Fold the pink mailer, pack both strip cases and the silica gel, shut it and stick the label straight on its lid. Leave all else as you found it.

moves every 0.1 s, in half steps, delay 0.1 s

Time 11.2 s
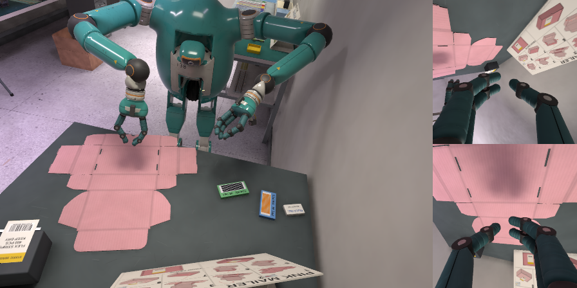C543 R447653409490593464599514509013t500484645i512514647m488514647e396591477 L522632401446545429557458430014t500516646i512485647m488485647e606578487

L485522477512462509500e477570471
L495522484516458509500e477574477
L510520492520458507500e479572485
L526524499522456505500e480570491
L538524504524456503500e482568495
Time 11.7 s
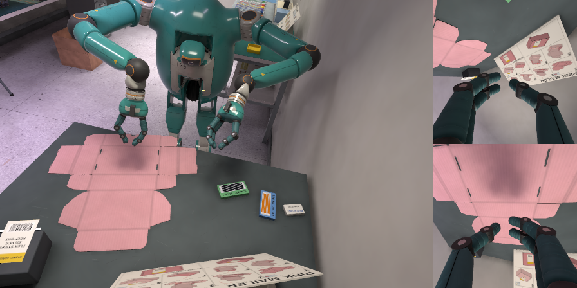C543 R447652409490593464599514509013t500484645i512514647m488514647e396591477 L519637395467550420579470447014t500516646i512485647m488485647e601596481

L547522512528456503500e484564501
L555526522530458503500e486560503
L559520529530460501500e488554507
L562524537530462501500e488550509
L560522541530466501500e490544510
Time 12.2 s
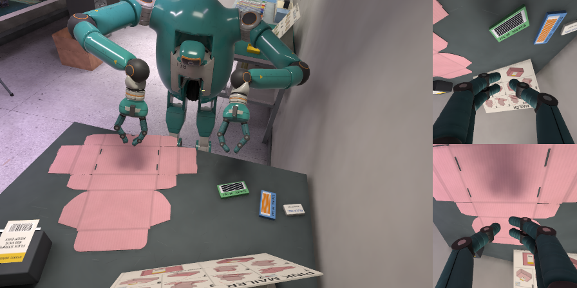C543 R447653409490593464599514509013t500484645i512514647m488514647e396591477 L533645400498571430596483479014t500516646i512485647m488485647e597613481

L556522544532468501500e490542510
L550522546530472501500e490538508
L544518544526478501500e492532508
L538516540524482499500e492528508
L532512535522486499500e492522506
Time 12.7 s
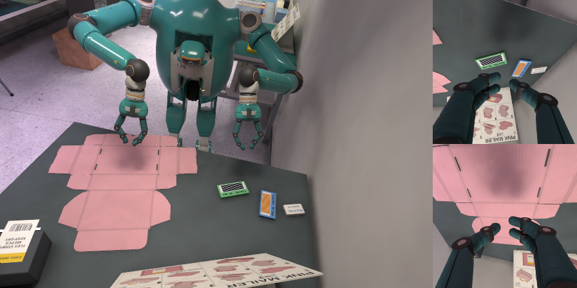C543 R447653409490593465599514509013t500484645i512514647m488514647e396591477 L548650412513588453599487502014t500516646i512485647m488485647e595624485

L523510529516488501500e494516506
L515506521512492501500e496512504
L509504512506496500500
hold
hold
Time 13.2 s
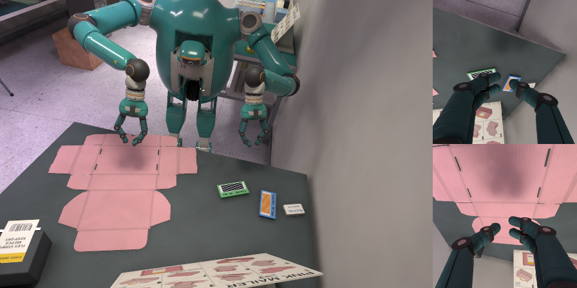C543 R447653409490593464599514509013t500484645i512514647m488514647e396591477 L554653419516593467599487509014t500516646i512485647m488485647e594628486

hold
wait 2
B501495500
B504487500
B506479501
B507474501
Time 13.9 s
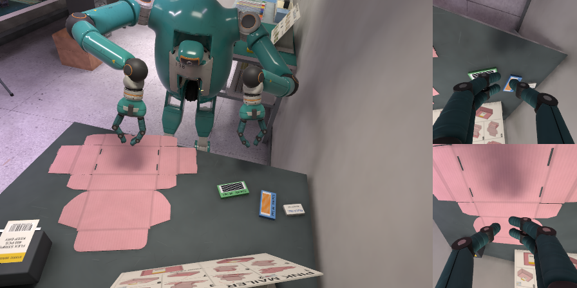C543 R444652408490593464599514509013t500484645i512514647m488514647e393591477 L551653419516593467599487509014t500516646i512485647m488485647e592628486

B508470501
B509469500
B509470500
B507474501
B506480501
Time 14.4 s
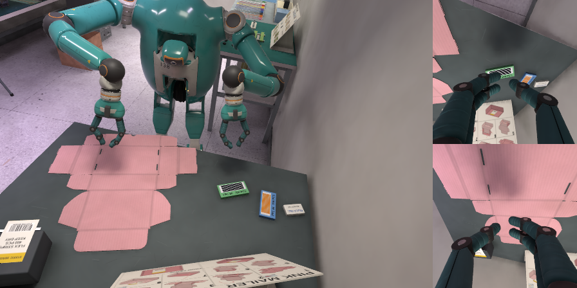C543 R428653404490593464599514509013t500484645i512514647m488514647e378591473 L535653415516593467599486509014t500516646i512485647m488485647e576628482

B503488500
hold
B500500500
B501500500
B501498500
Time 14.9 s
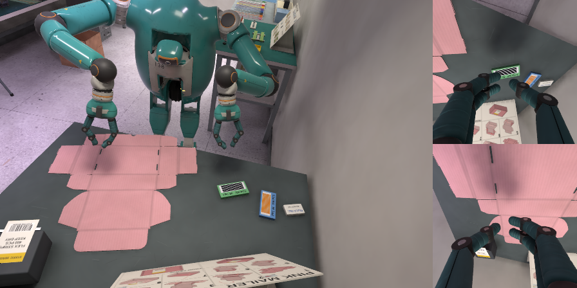C543 R424652403490593464599514509013t500484645i512514647m488514647e372591471 L531653414516593467599486509014t500516646i512485647m488485647e570628481

B501496500
B501495500
B501495500
B502494500
B502493501
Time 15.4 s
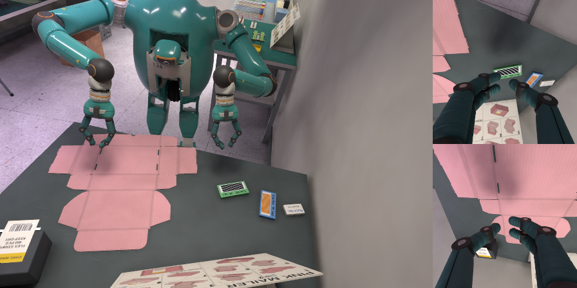C543 R422653403490593464599514509013t500484645i512514647m488514647e370591471 L529653414516593467599486509014t500516646i512485647m488485647e569628481

B502492501
B502492500
B502492500
B503491500
B503491500
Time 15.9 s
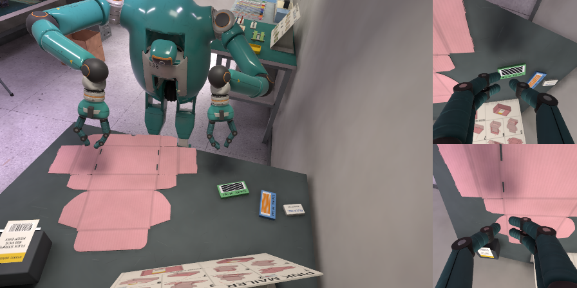C543 R418653401490593464599514509013t500484645i512514647m488514647e366591470 L525653413516593467599486509014t500516646i512485647m488485647e565628480

B503490500
B503490500
B503489500
B503489500
B503490501
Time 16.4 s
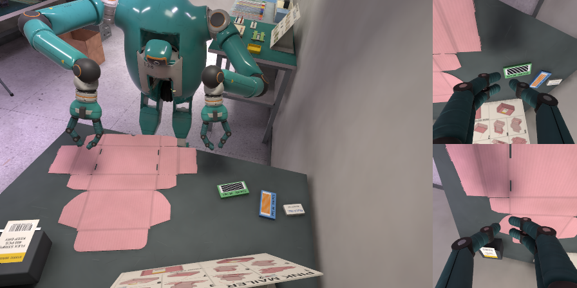C543 R412653400490593464599514509013t500484645i512514647m488514647e361591469 L519653411516593467599486509014t500516646i512485647m488485647e559628478

B503490501
B503490500
B503490500
B502490500
B502490500
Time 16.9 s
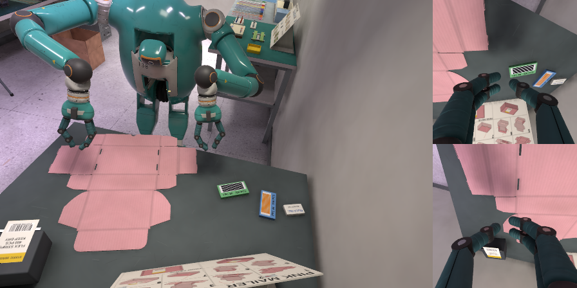C543 R407653399490593464599514510013t500484645i512514647m488514647e355591467 L514653410516593467599486510014t500516646i512485647m488485647e554628477

B503491500
B503491500
B502492500
B502492501
B502493501
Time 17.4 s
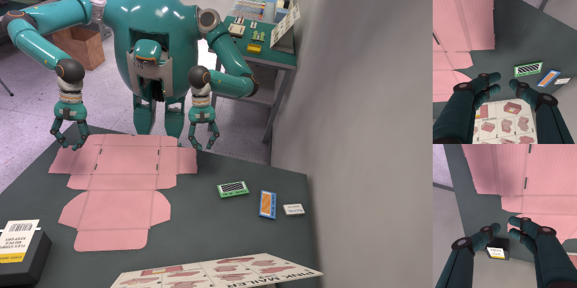C543 R402653397490593464599514510013t500484645i512514647m488514647e350591466 L509653409516593467599486510014t500516646i512485647m488485647e549628476

B502494500
B501495500
B501496500
B501496500
hold
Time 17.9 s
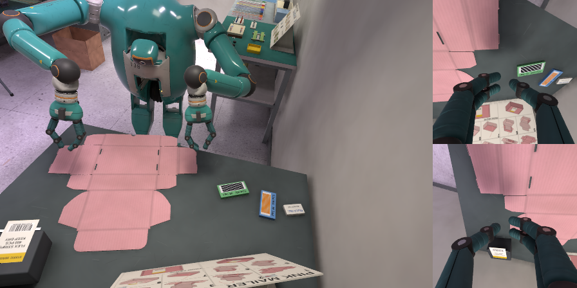C543 R399653397490593464599514510013t500484645i512514647m488514647e347591465 L506653408516593467599486510014t500516646i512485647m488485647e546628476

B501498500
hold
hold
hold
hold
hold
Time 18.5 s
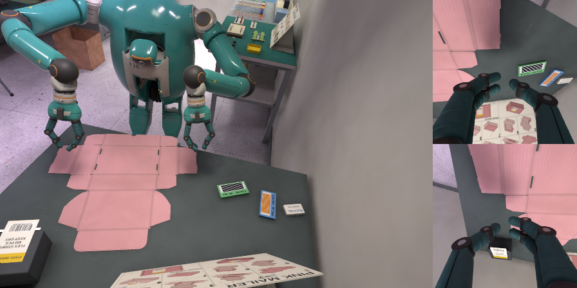C543 R398653396490593464599514510013t500484645i512514647m488514647e346591465 L505653408516593467599486510014t500516646i512485647m488485647e545628475

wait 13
R498506498 L496506498
R482540489 L481540485e496496494
R465578477 L465576471e480508491
R457598470 L459594464e464526489
R459594470500500500500 L457594464
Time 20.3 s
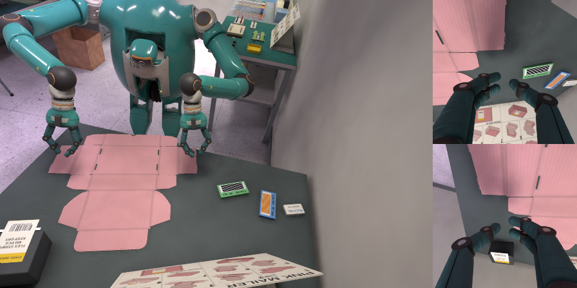C543 R395661394490593465599514510013t500484645i512514647m488514647e346595465 L502661405517593467599486510014t500516646i512485647m488485647e543628474

R469578479 L469578475500500500500
R484558491 L481558487
R492546496 L492546494
R498538500 L498538498
R500522500 L498522500
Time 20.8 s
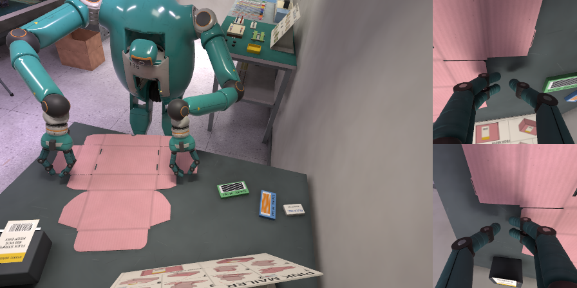C543 R388680389490593465599514510013t500484645i512514647m488514647e348606466 L495680399517593468598486510014t500516646i512485647m488485647e535635473

L500506500
R500500500
hold
hold
R500502500 L500502500
R500504498 L500504498
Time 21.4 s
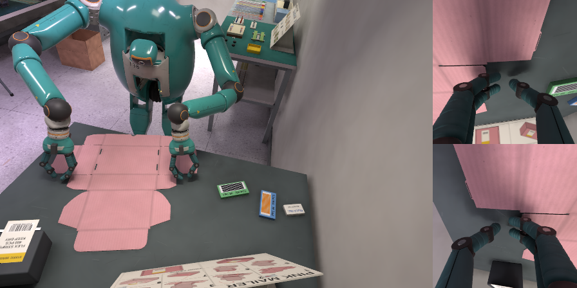C543 R388683389490593465599514510013t500484645i512514647m488514647e348607466 L494683399516593467599486510014t500516646i512485647m488485647e534636474

L502504498
R500504500 L500504498
R500506502 L498506502
R502508506 L496506506
R502508508 L496506506
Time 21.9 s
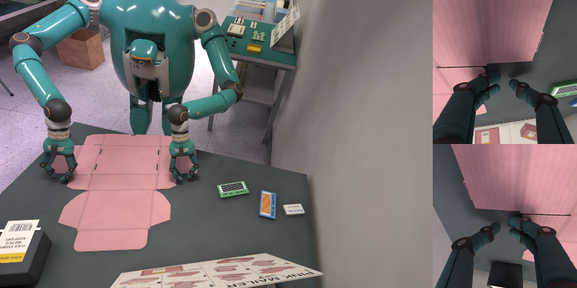C543 R388684389490593464599514510013t500484645i512514646m488514647e349608466 L494684399516593467599486510014t500516646i512485647m488485647e534636474

R502508510i500502501 L496506506
R502510512i500503501 L494508506
R502510512i500505502 L496508508
L498506506
Ri500508503
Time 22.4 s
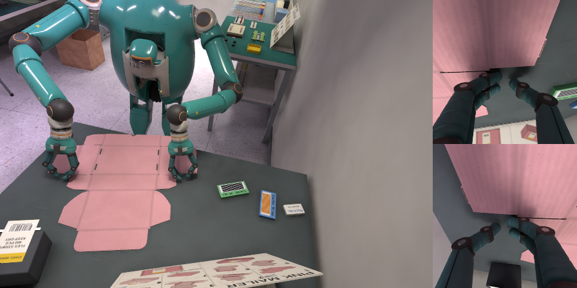C543 R389685391491593464599514509011t500484645i512510644m488514647e348608466 L493685401516593467599486510013t500516646i512487646m488485647e534637475

Ri500509504 Li500497501
Ri500510504 Li500496502
R502508506i500511504 L502504504
R515508513i500512505 L516504509i500495502
R531508519i500513505 L533504517i500495502
R543508522i500514505 L543506520
R547508522i500517506 L547508520
R549506520i500519506 L549510518
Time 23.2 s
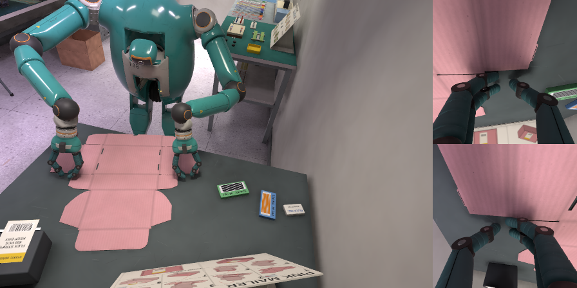C543 R393685393490593464599514509010t500484645i512508644m488514647e349609466 L498685403516593467599487510016t500516646i512481647m488485647e539638478

R545506518i500521506 L545510518i500503500
R531506513i500522506 L531510513i500505500
Ri500523506 Li500506500
R510508502i500524506 Li500507500
Ri500524506 Li500508499
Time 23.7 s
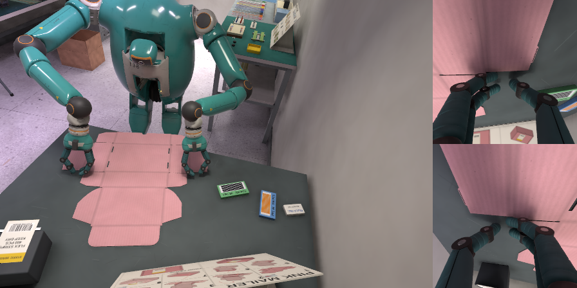C543 R400685397490593464598515509011t500484645i512509645m488514647e352609464 L505685406515593467599488510017t500516646i512480647m488485647e545637482

Ri500525507 Li500508499
R508508502i500527507 L510510502 B497504494
Ri500528507 Li500507499 B492511483
Ri500528506 Li500505499 B486518471
B481525461
